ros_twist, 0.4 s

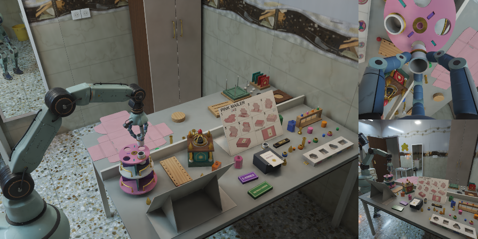R 395 -430 299, -1 2 -100, 86 51 0, 30, tips 0 -22 147, 20 12 147, -20 11 146. Base. Camera -874 -805 1271, 82 11 -56, 10 -99 -4

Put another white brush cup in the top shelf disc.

twist: {linear: {x: 0.000, y: -0.001, z: -0.037}, angular: {x: 0.00, y: 0.00, z: 0.00}}
gripper: {position: 0.015}
thumb: {thumb_x: 0.000, thumb_y: 0.000, thumb_z: 0.000}
index: {index_x: 0.000, index_y: 0.000, index_z: 0.000}
middle: {middle_x: 0.000, middle_y: 0.000, middle_z: 0.000}
cmd_vel: {linear: {x: 0.000, y: 0.000}, angular: {z: 0.000}}
